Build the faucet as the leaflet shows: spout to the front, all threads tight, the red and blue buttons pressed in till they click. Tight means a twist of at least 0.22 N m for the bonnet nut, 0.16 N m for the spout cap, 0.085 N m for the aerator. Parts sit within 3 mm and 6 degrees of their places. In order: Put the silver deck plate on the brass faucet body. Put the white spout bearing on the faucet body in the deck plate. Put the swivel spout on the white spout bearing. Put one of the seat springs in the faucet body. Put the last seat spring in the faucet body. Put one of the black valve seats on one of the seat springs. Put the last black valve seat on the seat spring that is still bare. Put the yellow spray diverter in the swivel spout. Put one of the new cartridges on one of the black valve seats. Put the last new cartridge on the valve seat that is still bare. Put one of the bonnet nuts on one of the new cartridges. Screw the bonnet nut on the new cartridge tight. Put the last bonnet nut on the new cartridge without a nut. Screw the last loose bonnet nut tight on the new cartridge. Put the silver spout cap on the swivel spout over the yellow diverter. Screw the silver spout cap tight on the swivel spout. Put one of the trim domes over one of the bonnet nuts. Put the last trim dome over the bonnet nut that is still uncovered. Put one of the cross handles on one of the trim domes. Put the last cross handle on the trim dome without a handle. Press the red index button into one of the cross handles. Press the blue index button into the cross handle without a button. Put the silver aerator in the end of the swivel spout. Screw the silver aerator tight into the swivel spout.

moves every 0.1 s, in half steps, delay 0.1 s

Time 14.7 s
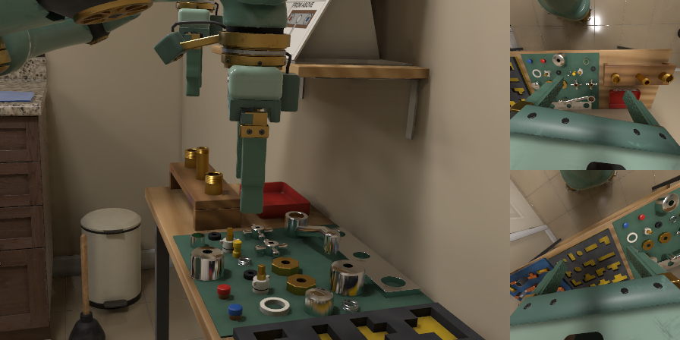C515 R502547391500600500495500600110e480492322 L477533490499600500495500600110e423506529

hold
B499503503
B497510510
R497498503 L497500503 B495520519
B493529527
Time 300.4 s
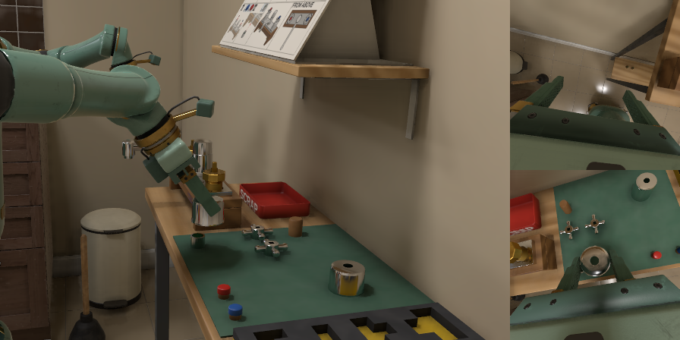C515 R486576472555582517529500404051e428521395 L434572618532594509528499404110e358541652

R481456591
R479458592
R476460590
R474460589
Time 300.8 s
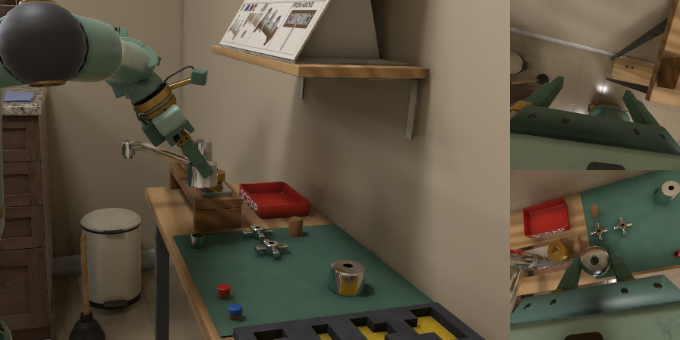C515 R482567493555582516529500404051e443512410 L434572618532594509528499404110e358541652

R474460589
R471464592
R469468592
R469472592
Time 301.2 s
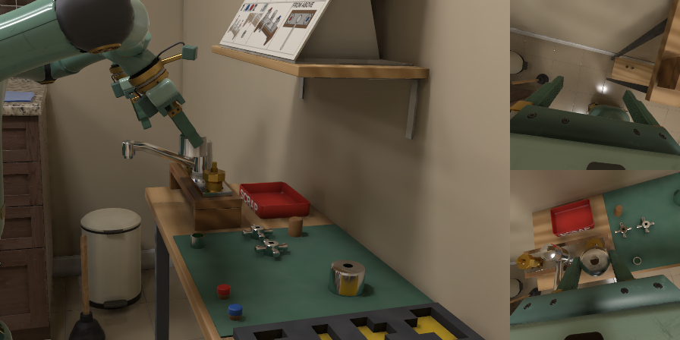C515 R476559513555582516529499404051e452503430 L434572618532594509528499404110e358541652

R467476593e513468600
R465484594501500502500
R465490594
R467504595
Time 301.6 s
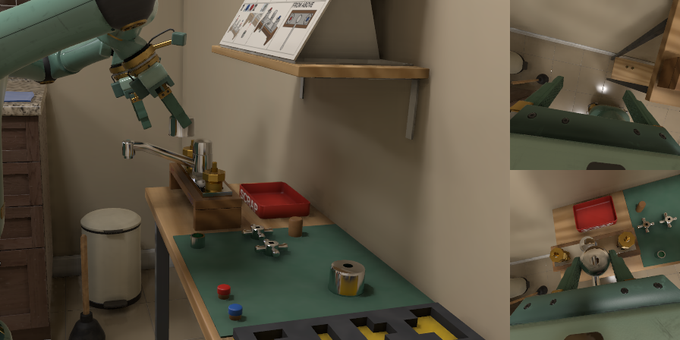C515 R469554534555582516529499404051e455496453 L434572618532594509528499404110e358541651

R471516592
R476524582
R482528568
R489526547
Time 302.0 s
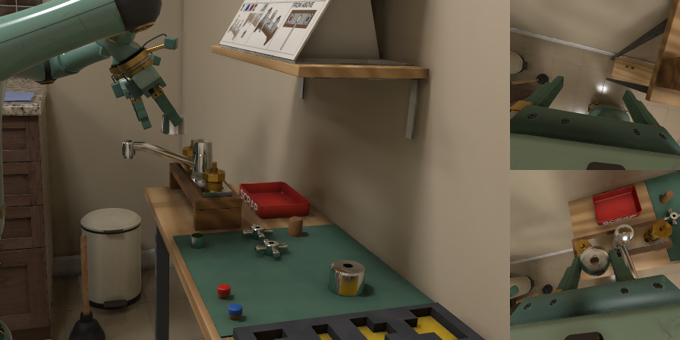C515 R463558553555582516529499404051e454498475 L434572618532594509528499404110e358541651

R496520528
R498510513
R499504504
hold
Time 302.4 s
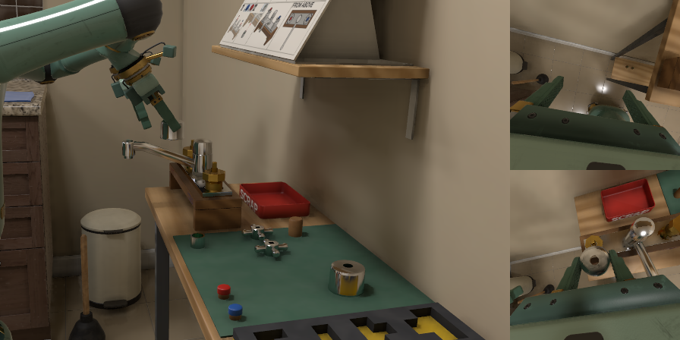C515 R462562559555582516529500404051e453501483 L434572618532594509528499404110e358541651

hold
hold
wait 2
R509500502
R521500506
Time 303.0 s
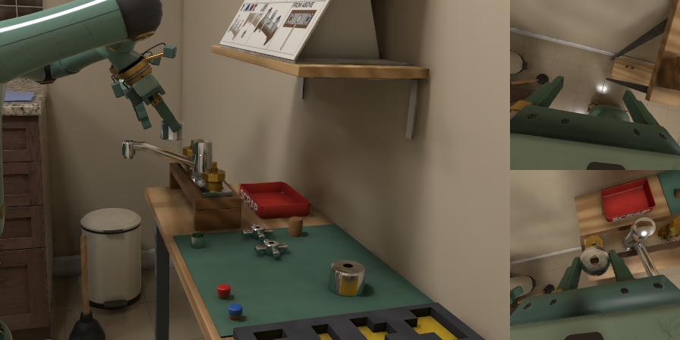C515 R462562559555582516529500404051e453501483 L434572618533594509528499404110e358541651

R534500511
R544500514
R539500512
R526500509
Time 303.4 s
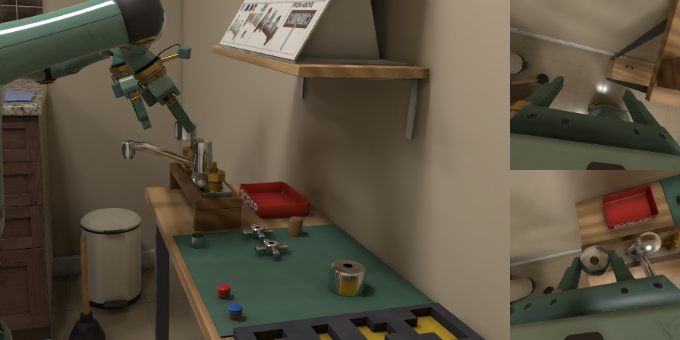C515 R470563562554582516529500404051e454503484 L434572618532594509528499404110e358541651

R512506505
R502514501
R499518498502500499500
R498518499
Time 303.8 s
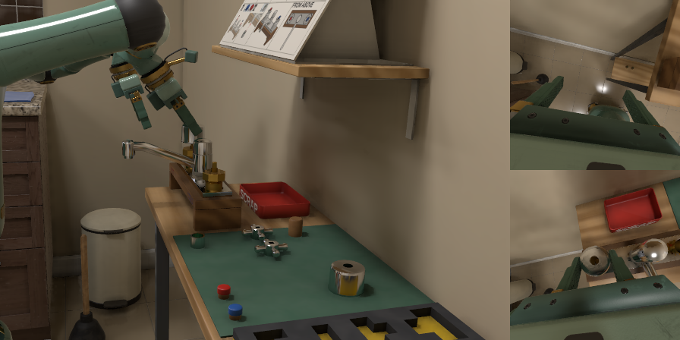C515 R473565563555582516529500404051e454505484 L434572618533594509528499404110e358541651

R499510498
R500502500
hold
hold
hold
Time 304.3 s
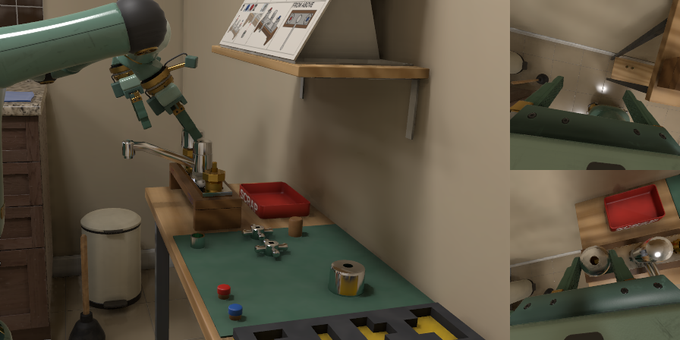C515 R473567563555582517529500404051e455507484 L434572618533594509528499404110e358541651

R498502499
R498508499
R499510498
R500510500
R498510501
